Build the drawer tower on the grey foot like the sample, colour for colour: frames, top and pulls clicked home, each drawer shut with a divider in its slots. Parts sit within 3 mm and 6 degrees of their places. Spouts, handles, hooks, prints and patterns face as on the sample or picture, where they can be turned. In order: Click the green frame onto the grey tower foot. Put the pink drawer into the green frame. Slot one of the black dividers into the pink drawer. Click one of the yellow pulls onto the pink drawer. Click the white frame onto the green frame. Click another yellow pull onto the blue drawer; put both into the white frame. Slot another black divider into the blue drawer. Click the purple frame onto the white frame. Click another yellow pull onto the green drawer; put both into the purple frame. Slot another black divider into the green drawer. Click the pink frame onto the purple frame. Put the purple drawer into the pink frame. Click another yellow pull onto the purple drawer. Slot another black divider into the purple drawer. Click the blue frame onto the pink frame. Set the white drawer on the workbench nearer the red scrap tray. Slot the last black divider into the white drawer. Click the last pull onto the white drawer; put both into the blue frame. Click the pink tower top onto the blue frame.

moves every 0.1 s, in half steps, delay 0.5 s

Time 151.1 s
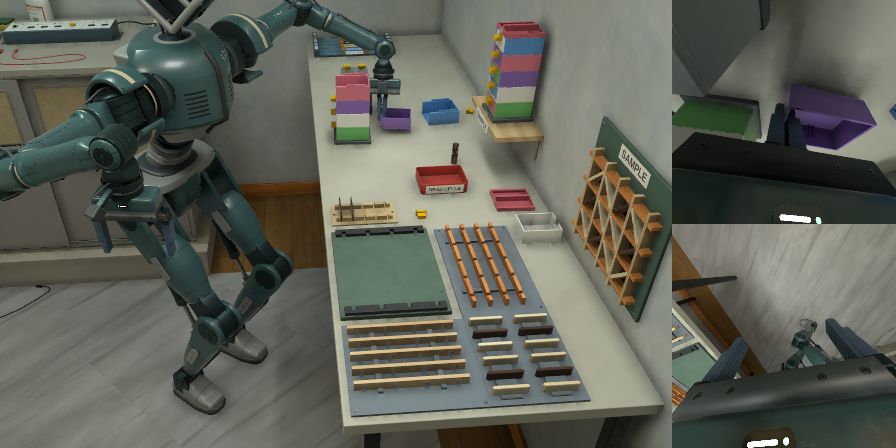C535 R406679483500600500400500509110e341650507 L535729717495594467600501490002e470649744

L482394452501498498500
L473404443501498498500
L455422436501496498500e489502503
L437442435501494498500e473500508
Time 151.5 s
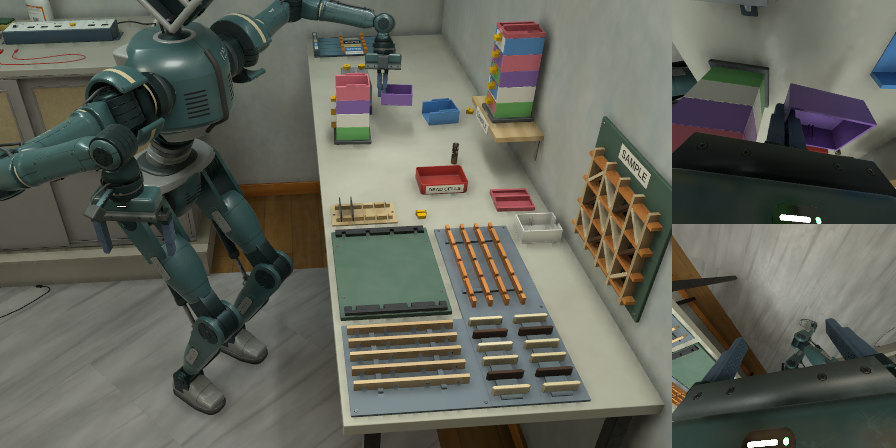C535 R406679483500600500400499509110e341650507 L534703713496594467600501492002e463646747

L413472454502492496500e441500517
L395494481502492496500e408492520
L391506513501492498500e388490516
L402508532503494499500e384496509
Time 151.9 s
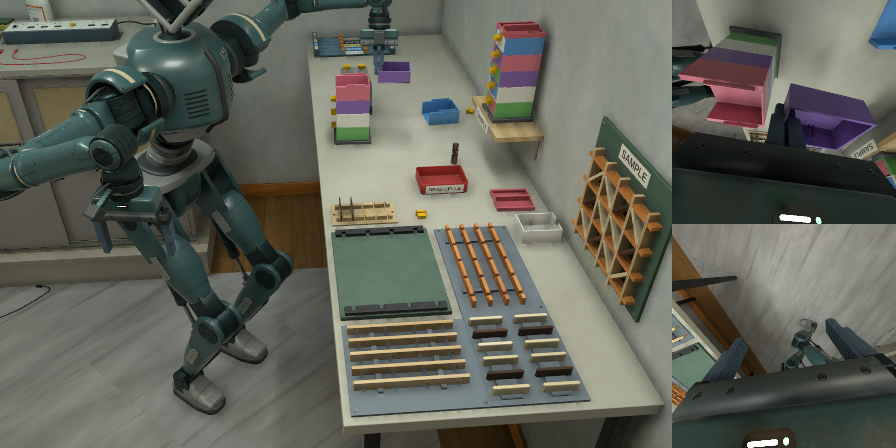C535 R406679482499600500400499509110e341650507 L529683702498595468600499494002e462646747

L428504534500496500500e409502502
L455506526500498500500e437504499
L479508514
L493512505
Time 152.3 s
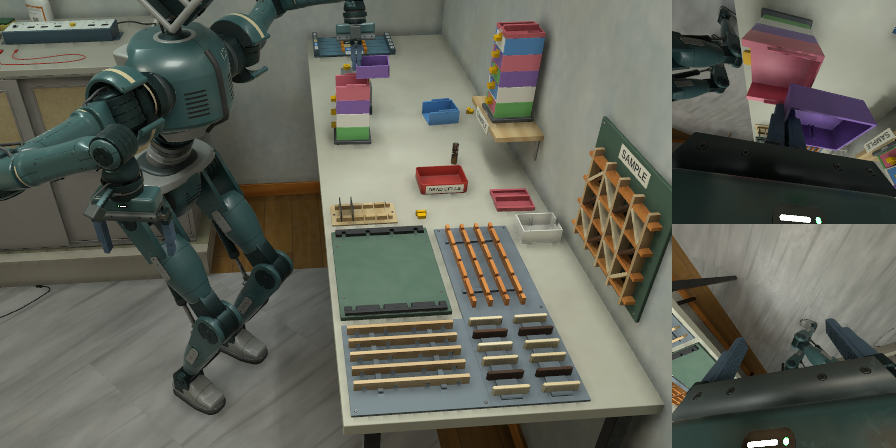C535 R406679483499600500400499509110e341651507 L509680698503595470600497500002e445645751

hold
hold
hold
hold
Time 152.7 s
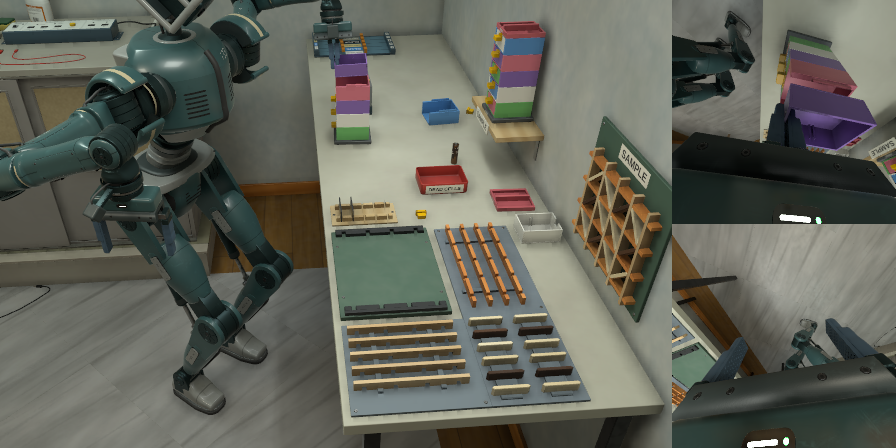C535 R406679483500600500400500509110e341650507 L498681703504596471600496502002e430645751

hold
L501502498
L501504494
L503506490
L501506489
L500506491502500501500
L501508494
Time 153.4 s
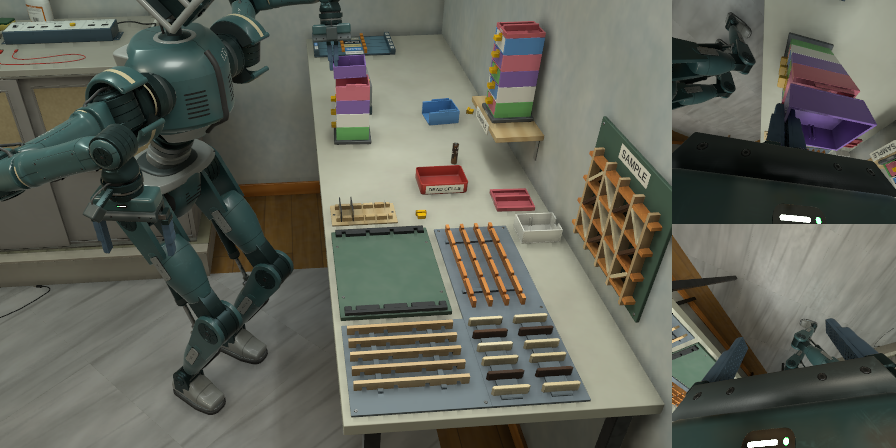C535 R406679483500600500400500509110e341650507 L498682703504596471600496502002e430645751

L502510496
L501512498
L500512500
L500508500
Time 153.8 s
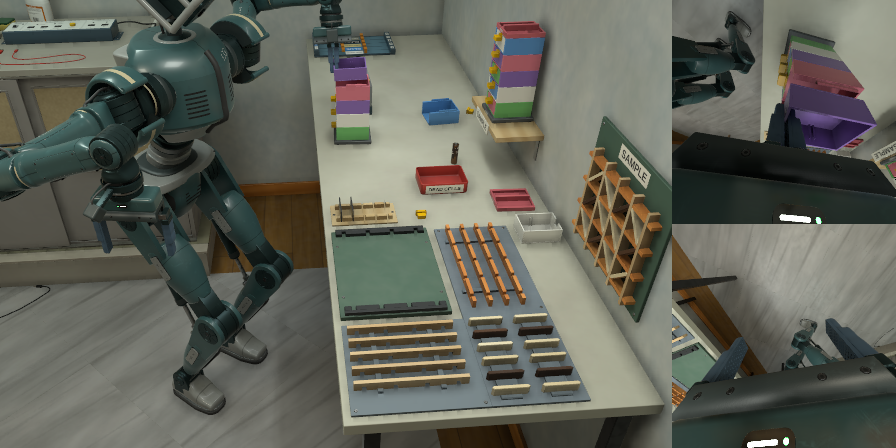C535 R406679482500600500400500509110e341650507 L498683701504596471600496502002e431645751

L499506497
L500506496
L499508497497500501500
L500510500496500500500
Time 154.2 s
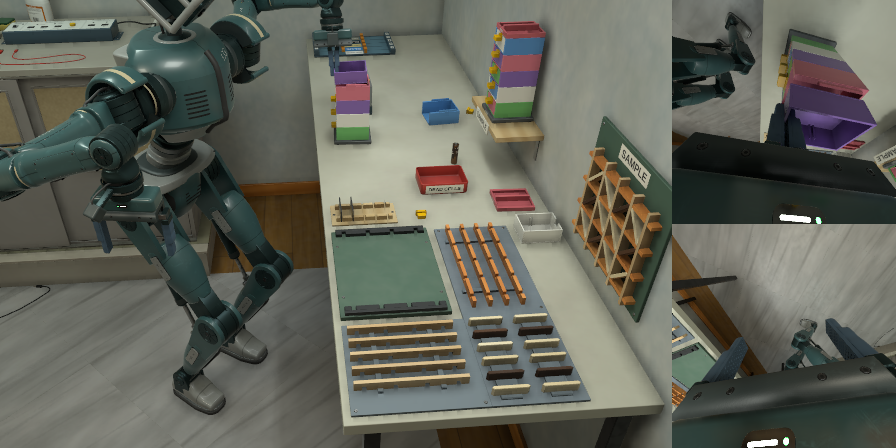C535 R406679483500600500400500509110e341650507 L498686700504596472600497502002e431645751

L500510500491500500500
L500508500491500500500
L500504500494500499500
hold
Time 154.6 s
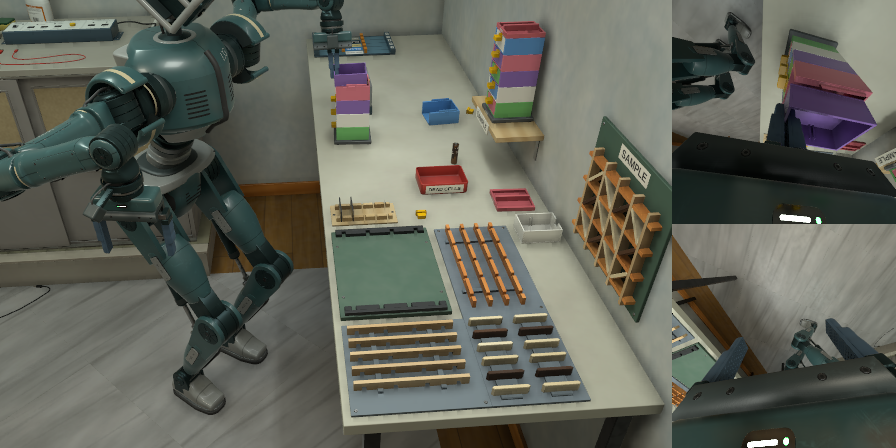C535 R406679483500600500400500509110e341650507 L498687700504596472600497502002e431645751

hold
L500506500500500504500
L502514501500500509500
L502522501
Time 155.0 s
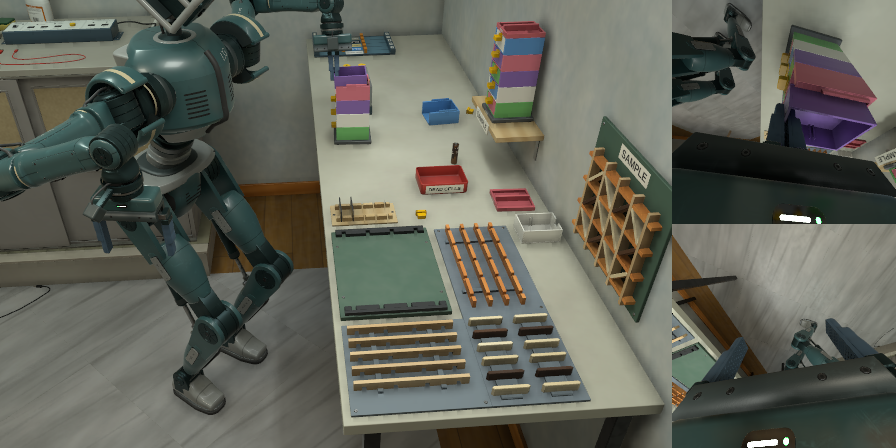C535 R406679483500600500400500509110e341650507 L498689700504594466600497502002e429646751

L500528500501500503500e504504500
L498526499e500506500
L500520500e503504499
L502512501e503500499
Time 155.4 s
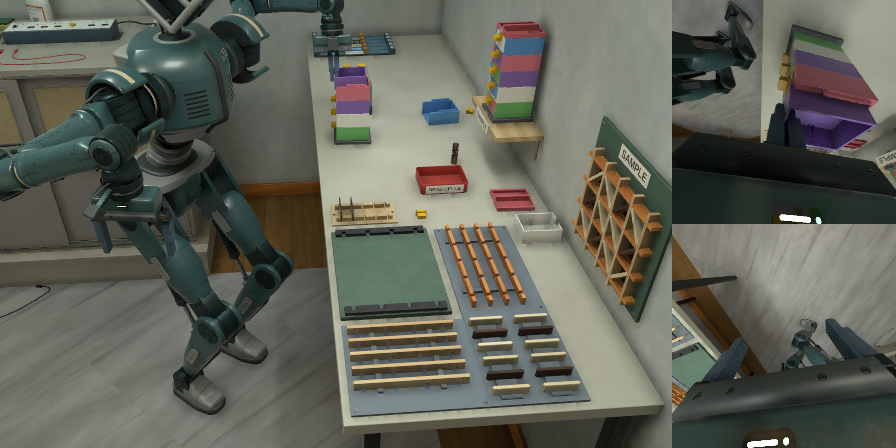C535 R406679482500600500400500509110e341650507 L498690700502594466600499502002e430646751

L504508500e502500501
Le502502501
hold
hold
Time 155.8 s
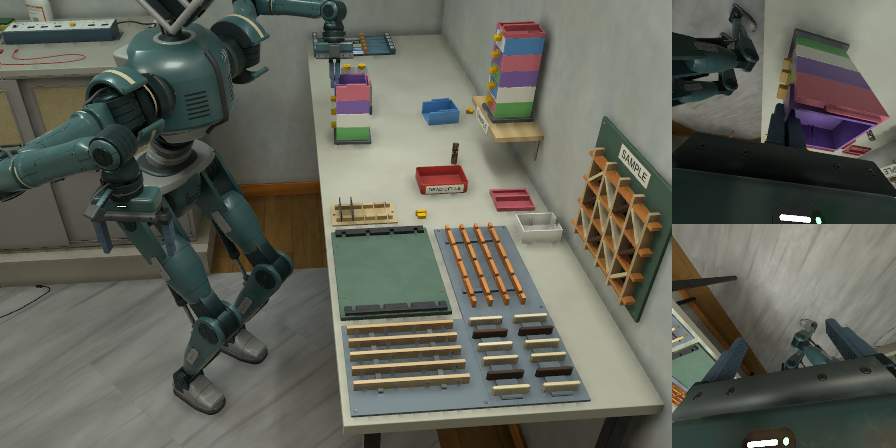C535 R406679483500600500400500509110e341651507 L498695700500594466600501502002e431646751

hold
L500500500500500500512
hold
hold
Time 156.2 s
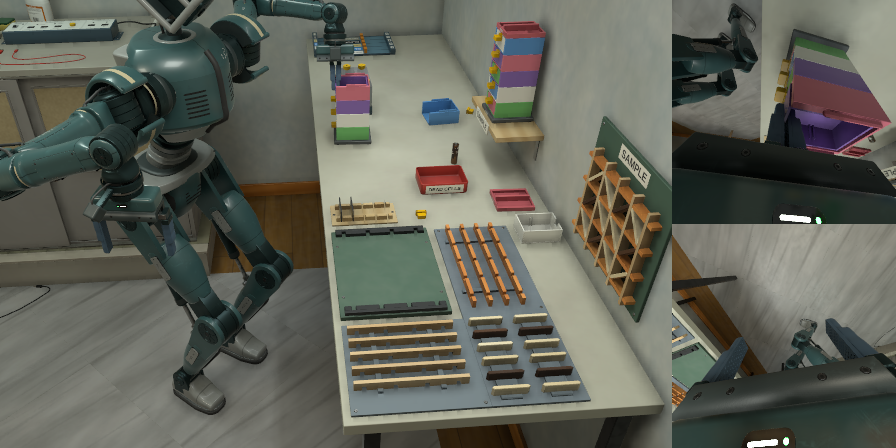C535 R406679482500600500400500509110e341650507 L499697700500594466600501502002e432646751

hold
hold
hold
L500482500
L500462500
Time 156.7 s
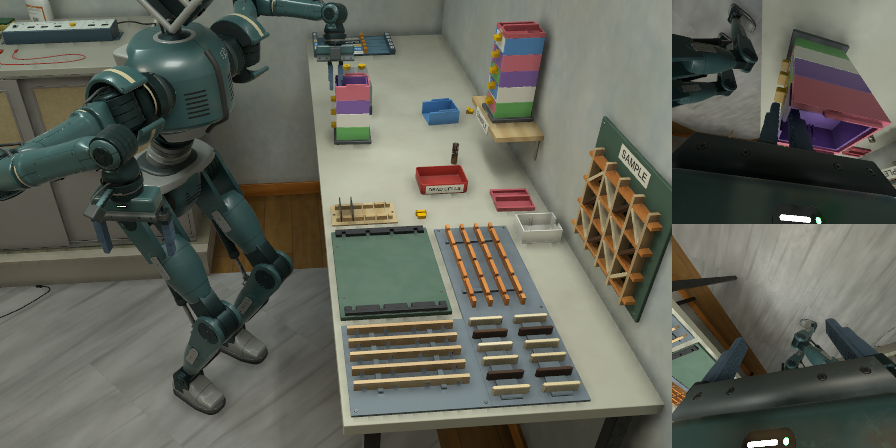C535 R406679482500600500400500509110e341650507 L499697700500594466600501502014e432646751

L500438500
L502428492500504500500
L523450449504520500500e580498499
L547486403509540500500e645504491
L560512373512550499500e679514474
L561520372511552497524
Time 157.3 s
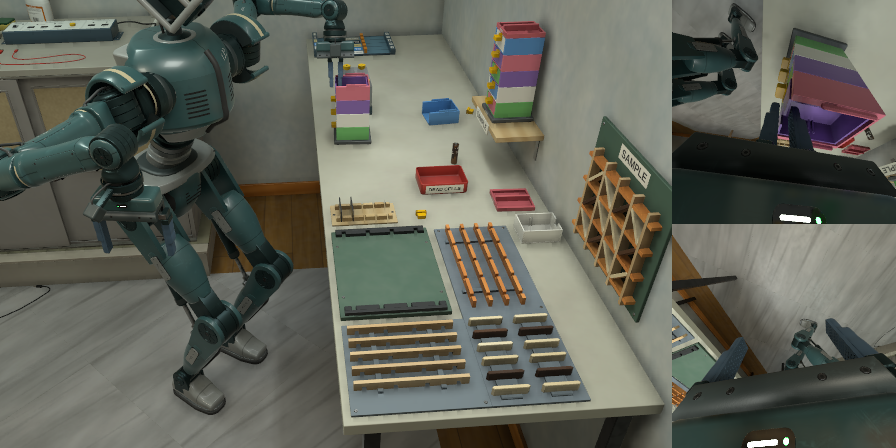C535 R406679483500600500400500509110e341650507 L499693700500594466600501502014e432646751

L559524375510550494500
L560528373510550494500
L561530376508550493500
L561530376508550493500
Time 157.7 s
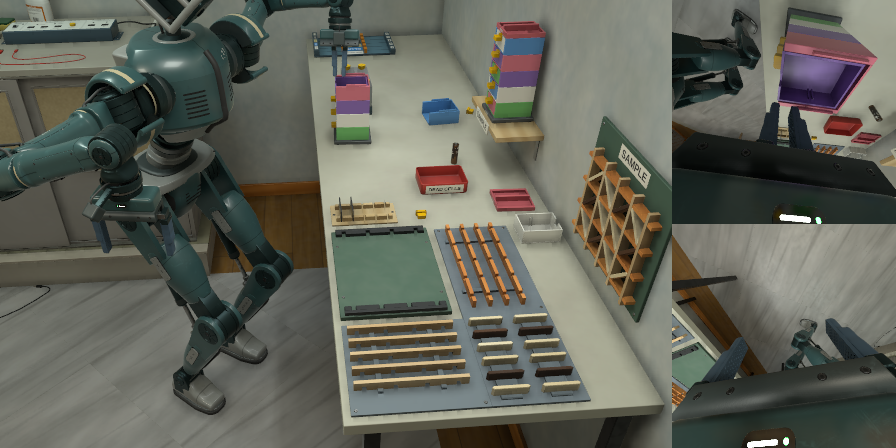C535 R406679483500600500400500509110e341650507 L503683691495595470599501488014e447646750

L561530381507548490500e600524379
L559532384507548490500
L559534389506546489500
L559536389506546489500
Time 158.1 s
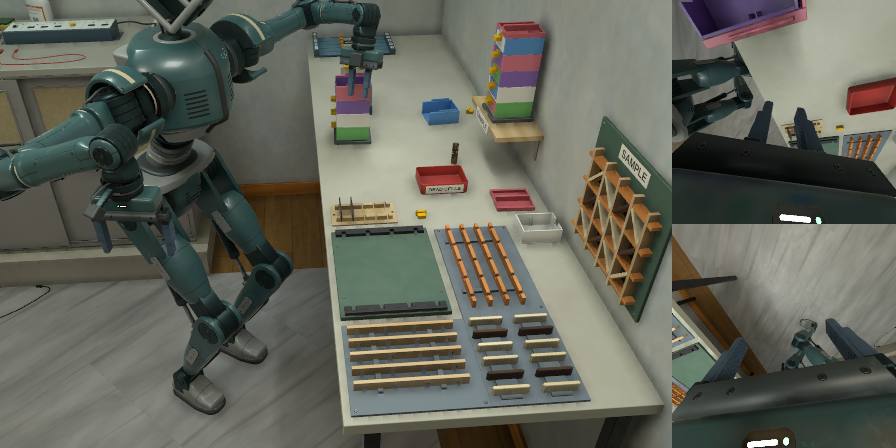C535 R406679483500600500400500509110e341650507 L516688664488597481588501453036e483651736

L559538389504546488500
L559540389504546488500
L560542391502544488500
L560546391502544488500
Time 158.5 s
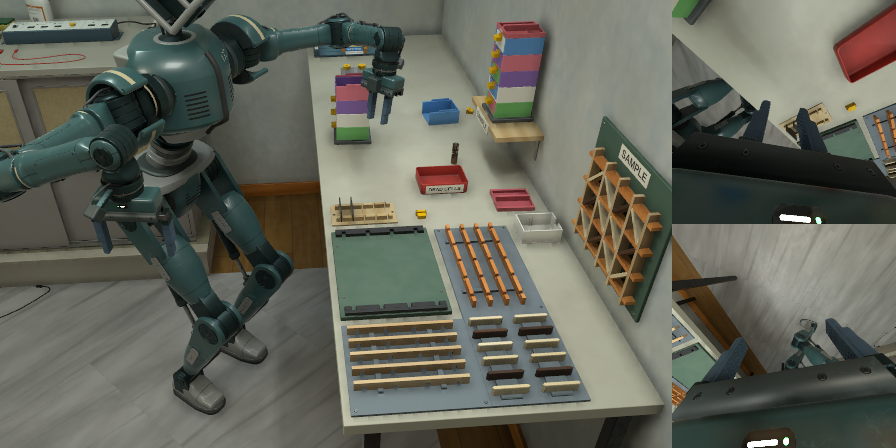C535 R406679482500600500400500509110e342651507 L530695636488599491563501423038e508658704

L557552397501542489500
L552556410501536489500e483502382
L537552438500526491500e481500420
L523540469499514493500e488508453
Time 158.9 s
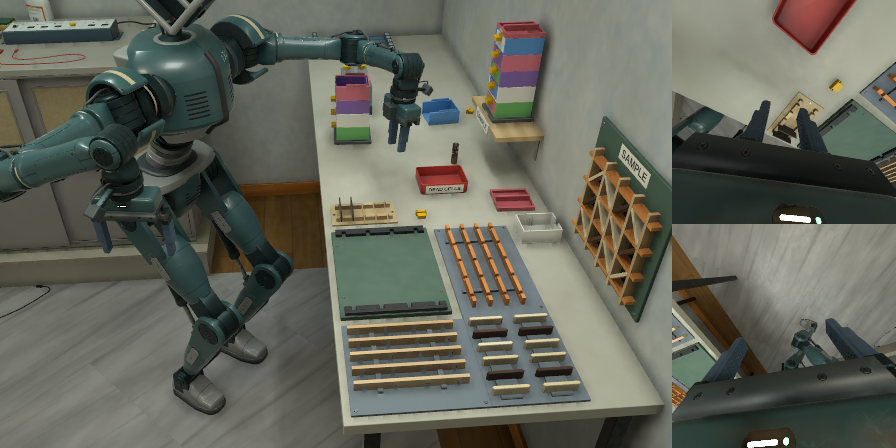C535 R406679482500600500400500509110e342651507 L540702616492600497539501408038e513660684

L512526490e494512486
L505514498e499506497
hold
hold
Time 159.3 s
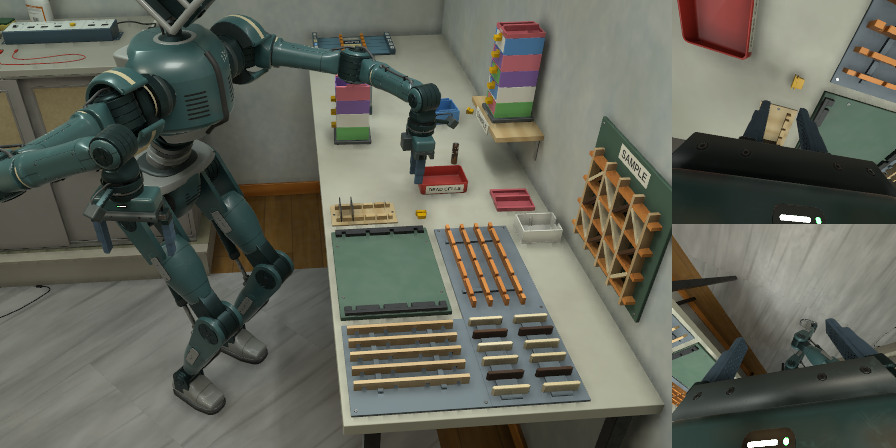C535 R406679482499600500400499509110e341650507 L552714592498600500508500400038e511661653

hold
hold
hold
hold
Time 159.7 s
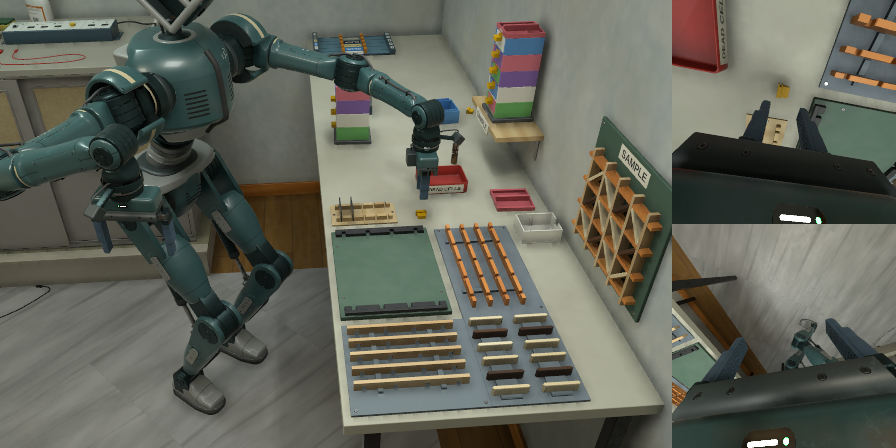C535 R406679483500600500400499509110e341650507 L553719590500600500504500400038e510663651

L502500501
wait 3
L499510502
L499524502
L501540503501502503500
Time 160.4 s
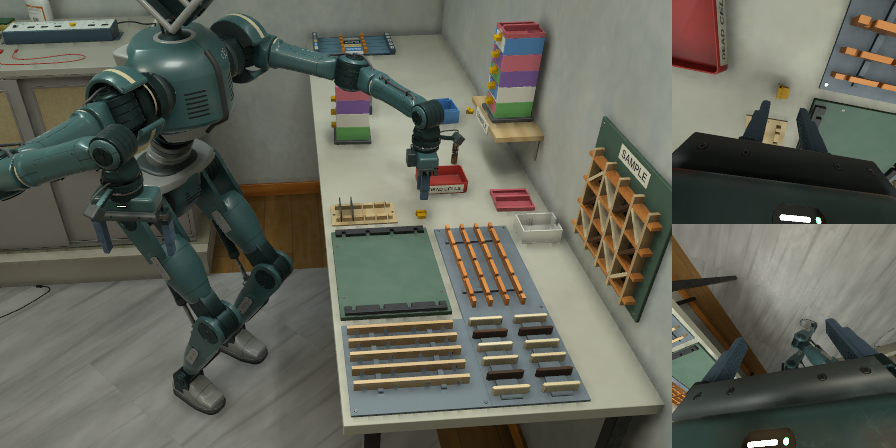C535 R406679482500600500400500509110e341650507 L554719590500600500504500400038e510663651

L502548501
L500554500
L500552500
L500544500
L500532500
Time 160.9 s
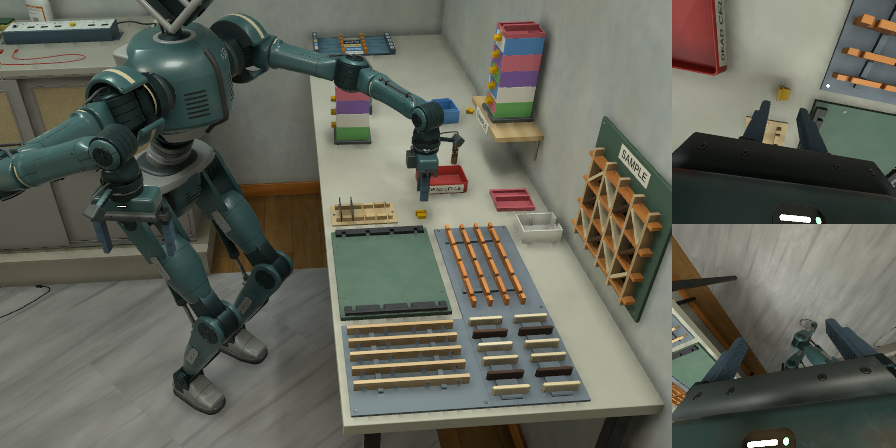C535 R406679483500600500400500509110e341650507 L554723591500600500504500400038e510665651

L500520500
L501510498
hold
hold
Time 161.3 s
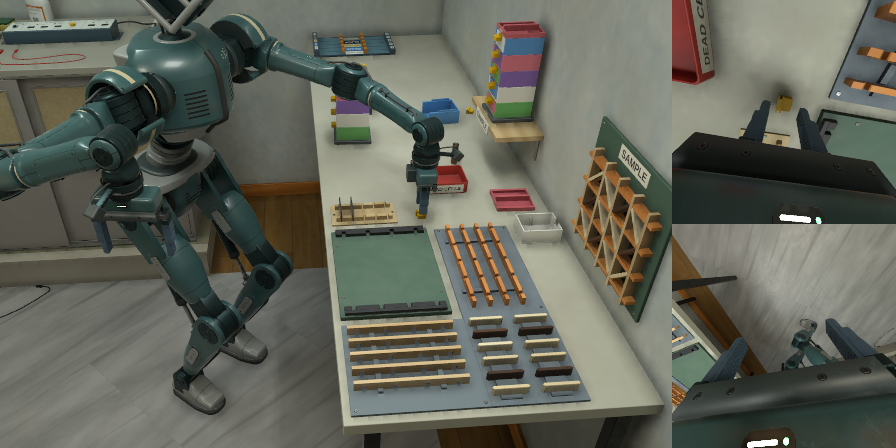C535 R406679483500600500400500509110e341650507 L554733591499600500503500400038e508670649

hold
L499500502500500500478
hold
L500500500
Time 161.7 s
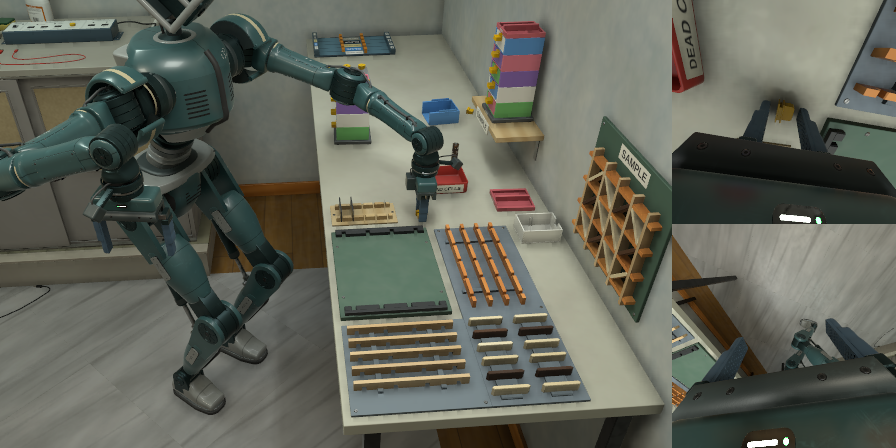C535 R406679483500600500400500509110e341650507 L554737591499600500503500400038e507671648

hold
hold
hold
L500500500500500500494
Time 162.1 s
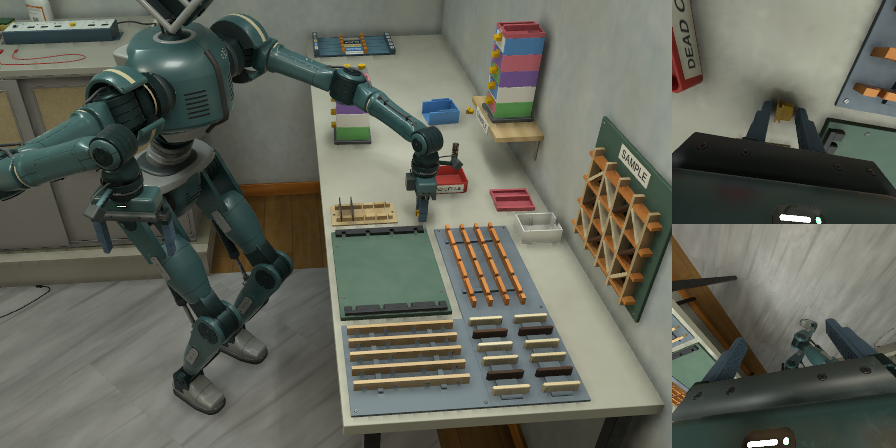C535 R406679482500600500400500509110e341650507 L554737591499600500503500400025e507671648

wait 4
L499482502
L499462506500502500500
L501432523501508498500
L499412540501514498500e525460565
L497404566499524497500e528454592
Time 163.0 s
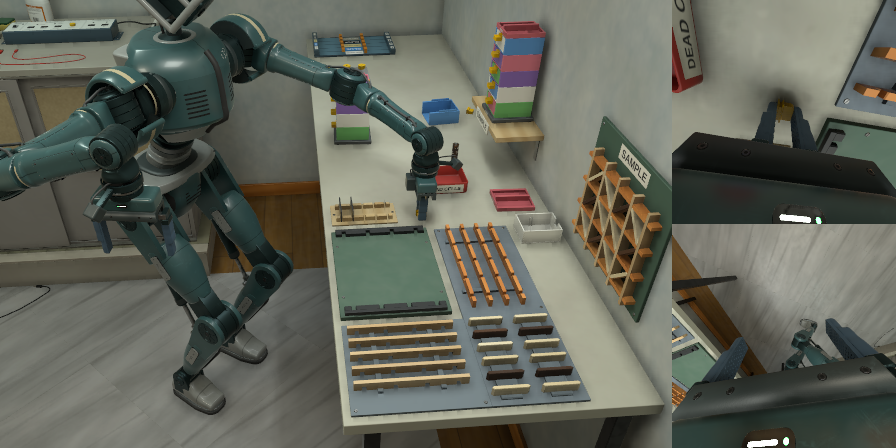C535 R406679482500600500400500509110e341650507 L554737591499600500503500400021e507671648

L494412585499532497500e521462606
L490424601500538496500
L485432605500542496500
L478442610500546496500
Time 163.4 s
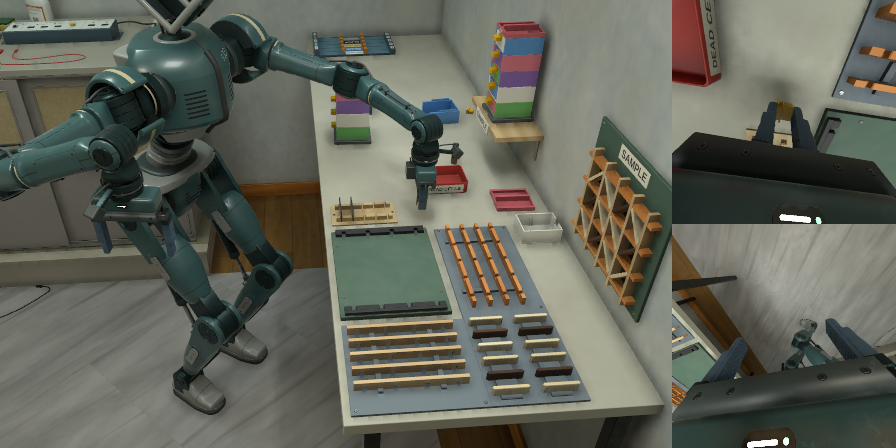C535 R406679482500600500400500509110e341650507 L554724595500600500498500400021e511666656

L475448611498548495500
L470454613498548495500
L465458613497548496500
L459462612497550496500
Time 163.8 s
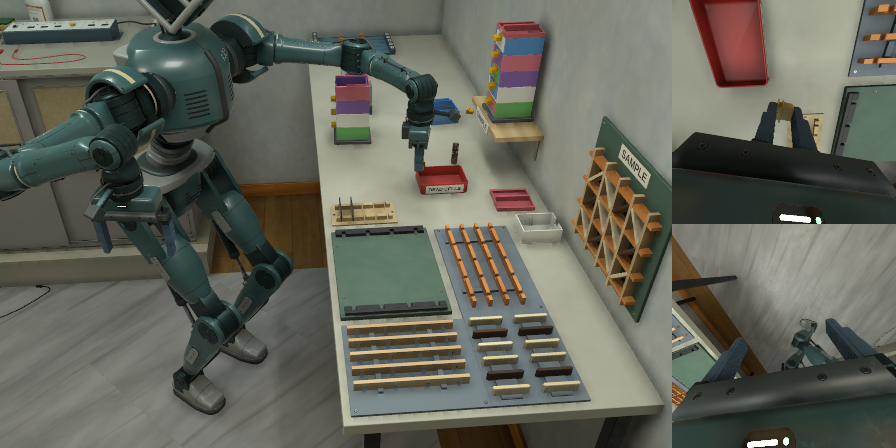C535 R406679482500600500400500509110e341650507 L552709611504600499476500403021e514660673

L453466611496552495500
L445468609496552495500
L441470607495552497500
L436472604495552497500
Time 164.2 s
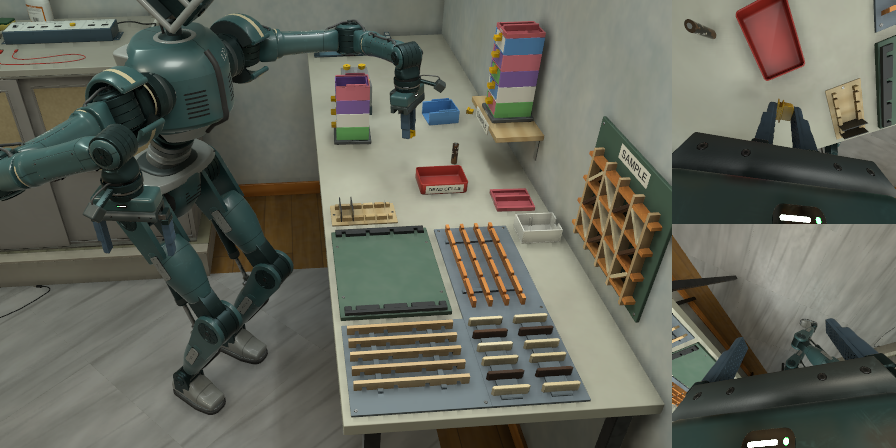C535 R406679482500600500400500509110e341650507 L546697637507600495442500419021e508656705

L432474600494552499500
L425474596494552499500
L421476594494550499500e384488566
L416480591494550499500
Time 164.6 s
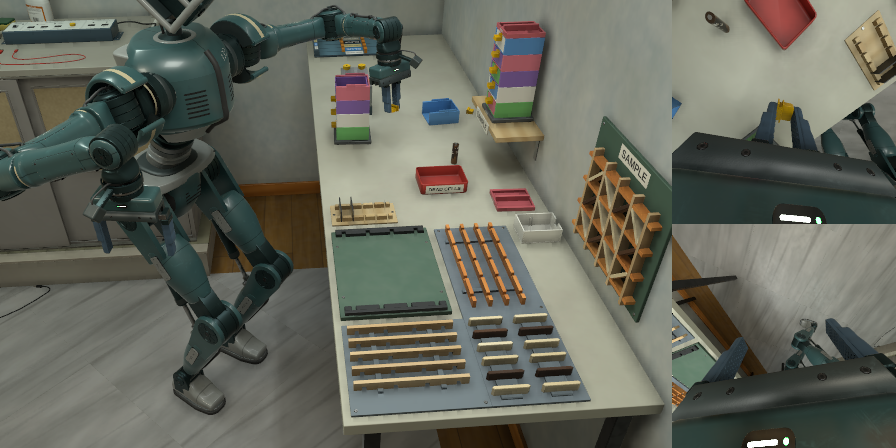C535 R406679483500600500400500509110e341650507 L536691657508599489419500441021e497654722

L411484587494550499500
L410494581495548502500
L414504572495544502500e389510518
L437514551495532502500e418516509
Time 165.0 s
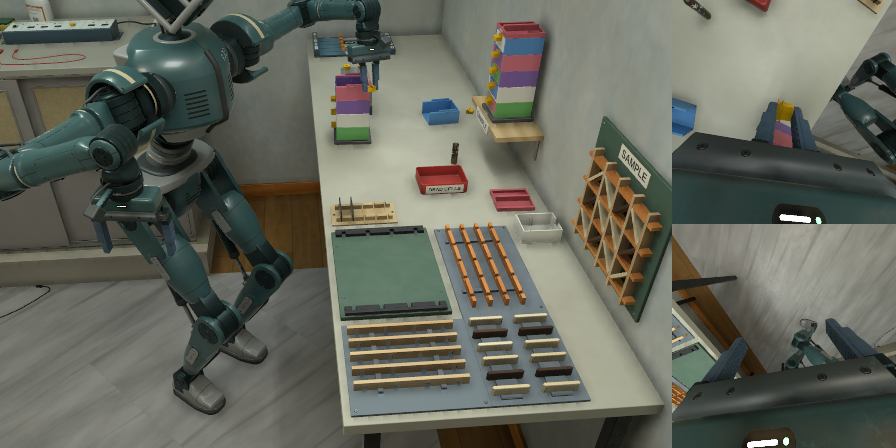C535 R406679482500600500400500509110e341650507 L520685680504598482402500479021e469649744

L465522529497518501500
L485522512
L495518504502502501500
hold
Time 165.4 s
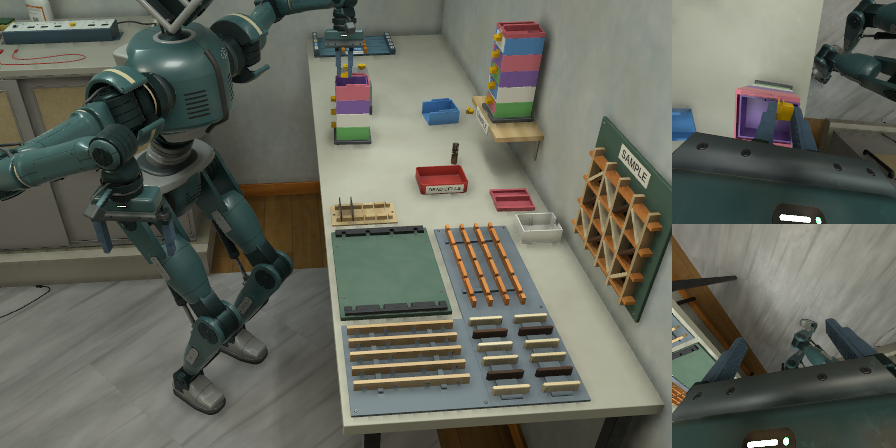C535 R406679482500600500400500509110e341650507 L501683697497597477401500513021e444650751

hold
hold
hold
hold
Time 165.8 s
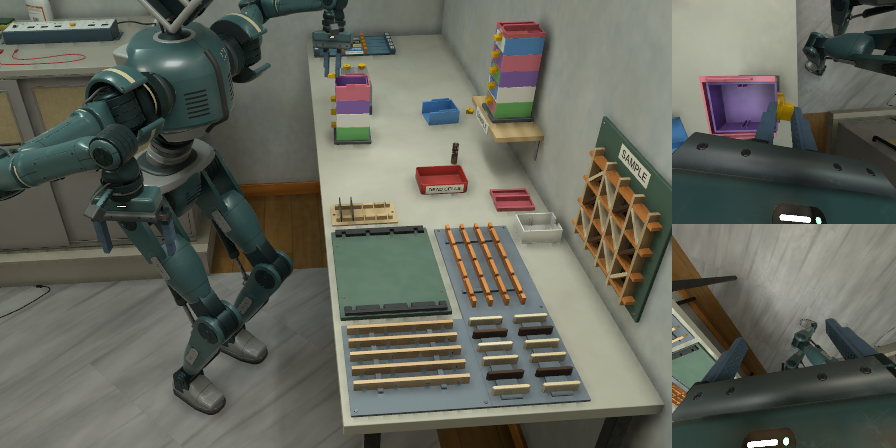C535 R406679482500600500400500509110e341650507 L496687701494597476402499521021e437651751

L501502498
L500504496
L500508496
L501510498502502501500
L500510500
L501506503500500500500
L502502505501496498500
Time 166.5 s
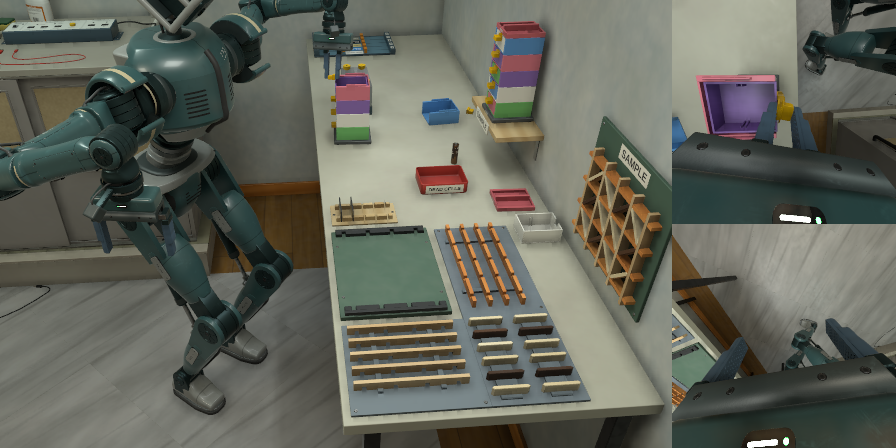C535 R406679483500600500400500509110e341650507 L496688701494597476402499521021e437651751

L504500505503494499500
L505500503505486498500
L507500504507478499500
L505500503510474498500
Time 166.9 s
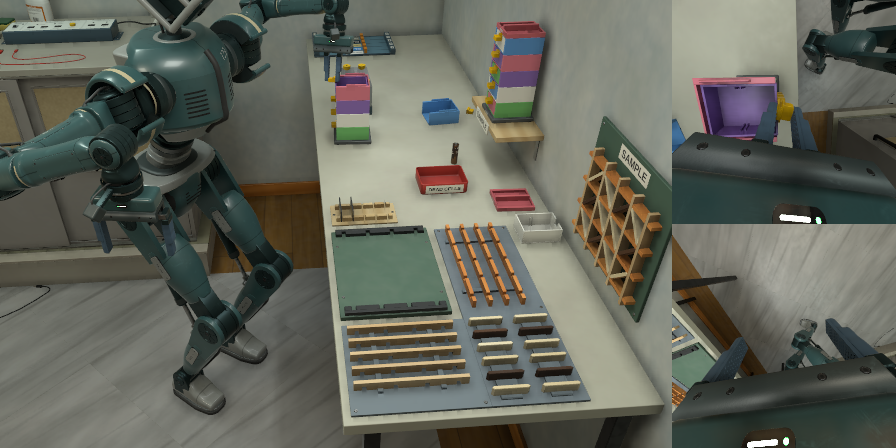C535 R406679482500600500400500509110e341650507 L496690700493597477402499522021e437651751

L504500502510480498500
L502502501510488498500
L502502501512496499500
L502506501516500499500
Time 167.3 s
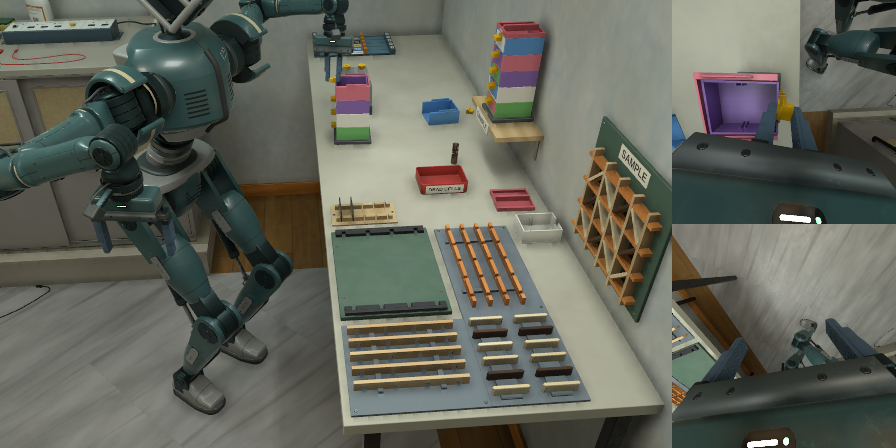C535 R406679483500600500400500509110e341650507 L497690701495598479401499516021e437650751

L502510501521500500500
L502510501521500500500
L502506501513500500500
hold
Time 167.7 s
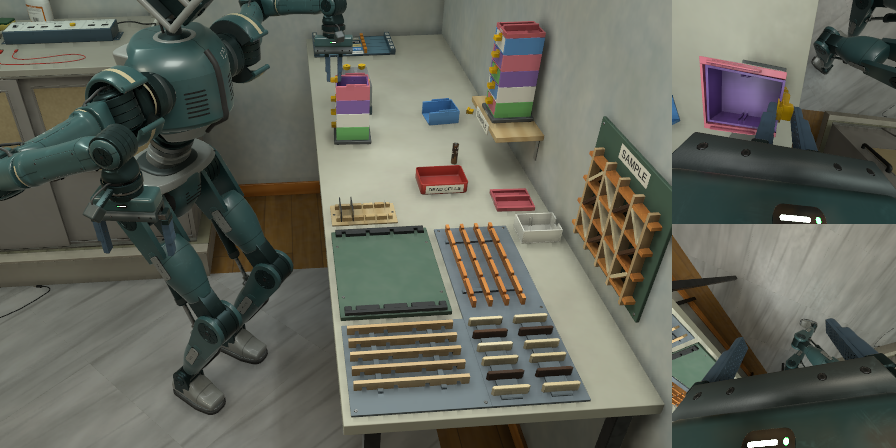C535 R406679482500600500400500509110e341650507 L498690701499599485400500502021e438649751

hold
L501502498500496500500
L500504496500494500500
L500508496
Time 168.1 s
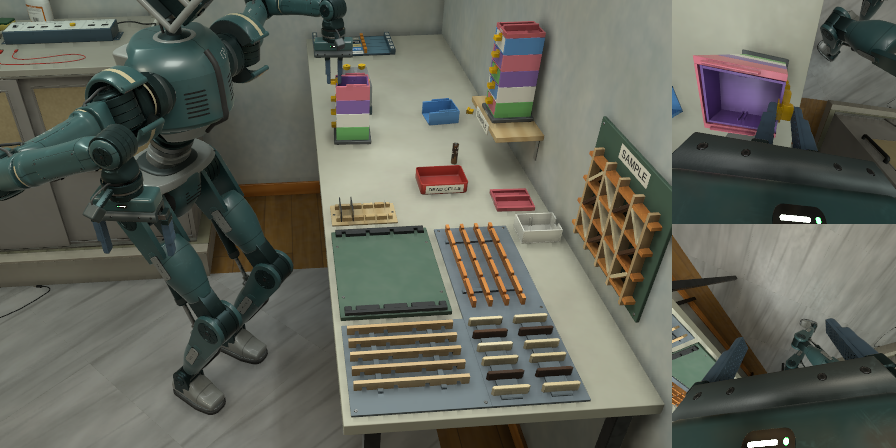C535 R406679482500600500400500509110e341650507 L498691701499600499400499502021e443647751

L499512497e496506503
L500514500e500508500
L500512500
hold
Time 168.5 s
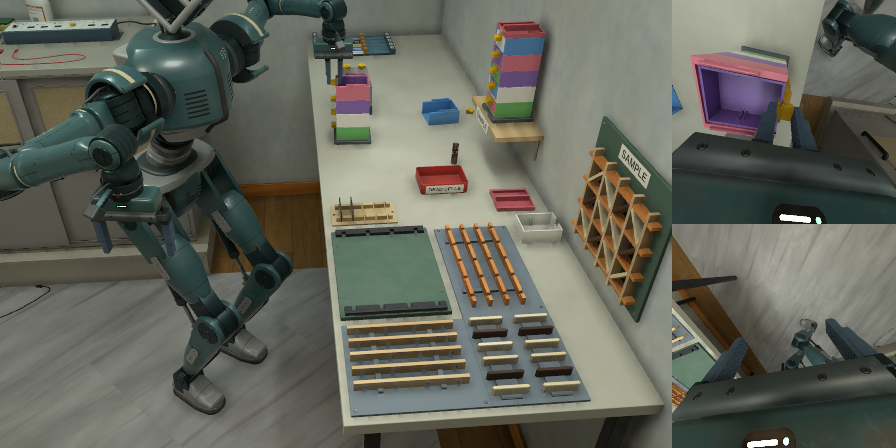C535 R406679482500600500400500509110e341650507 L498692701499600501400499500021e444646751

L500508500
hold
hold
L500504500
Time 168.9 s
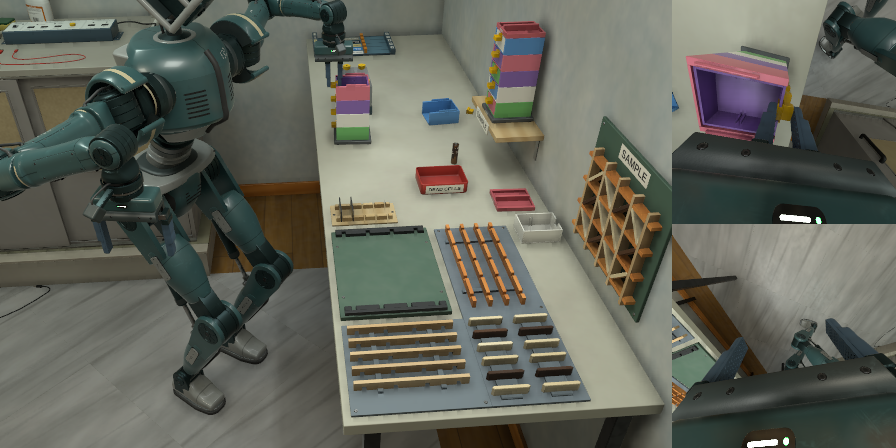C535 R406679482500600500400500509110e341650507 L498693701499600501400499499021e444647751

L500502500499498502512
L500500500
L500500500500500500500
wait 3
L500484500
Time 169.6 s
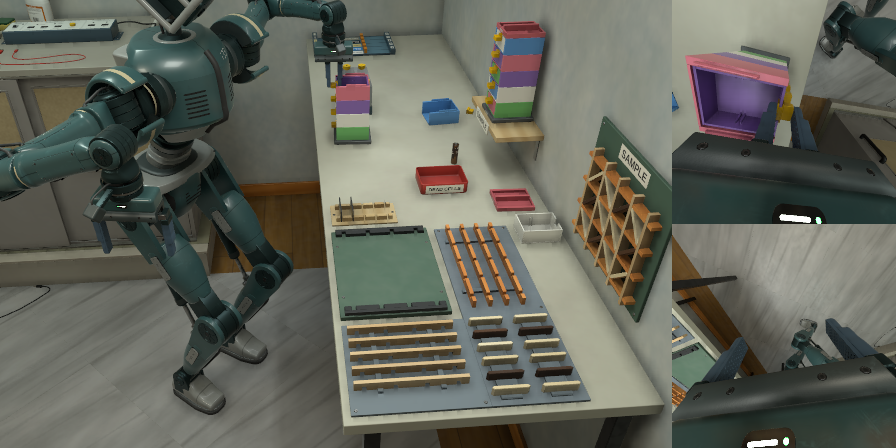C535 R406679482500600500400500509110e341650507 L498694701499600501400499499021e444647751

L500468500
L500454500
L500452491e514488499
L503464447500498500500e557486490
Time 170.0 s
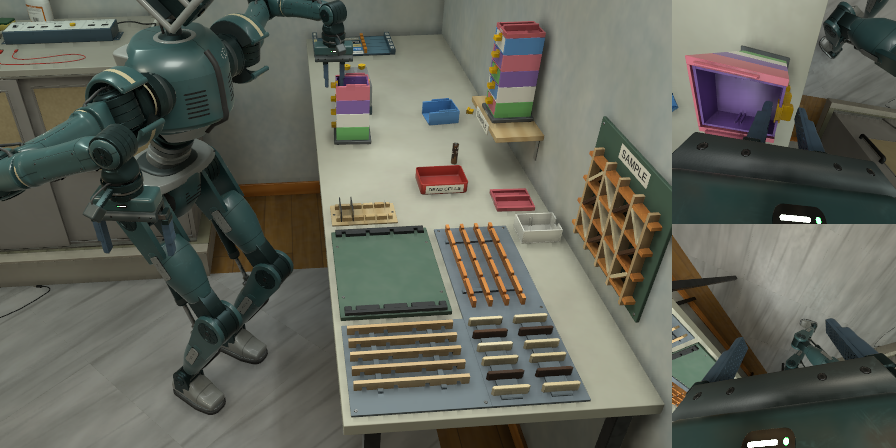C535 R406679482500600500400500509110e341650507 L498694701499600501400499499033e444647751

L507480397499494502500
L510490370499494502500
L509492367499494502486
L507494370498494499500
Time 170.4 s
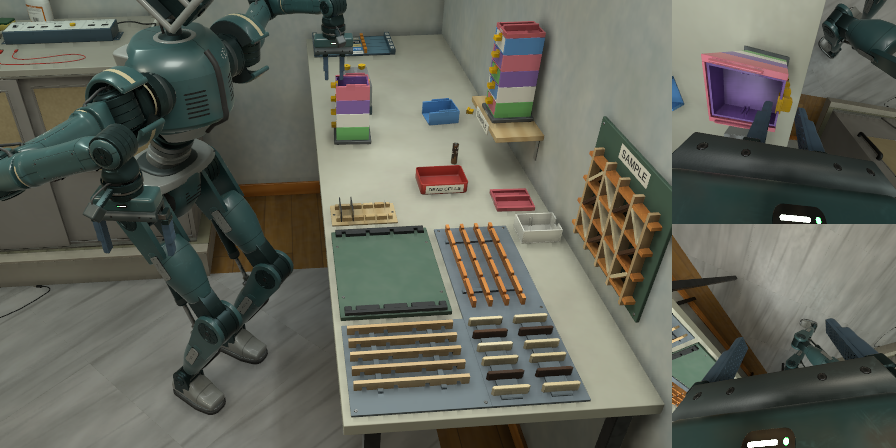C535 R406679483500600500400500509110e341650507 L498685700499600501400500499033e446646751

L508494378498494499500
L507496402
L503496429
L501498464498498499500
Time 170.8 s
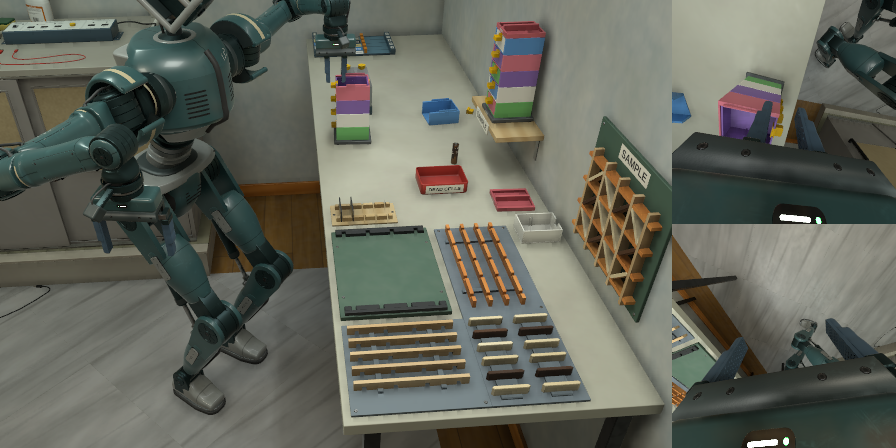C535 R406679482499600500400499509110e341650507 L499682680499600501400499495033e465647746

hold
hold
hold
B501500499
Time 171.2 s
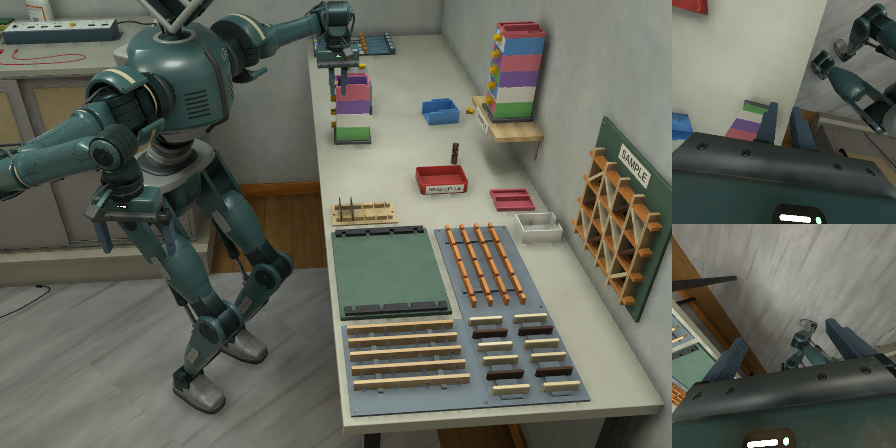C535 R406679482499600500400499509110e341650507 L501681657499600501400499492019e492653728

B508499489
B518498475
B526497465
B524497468
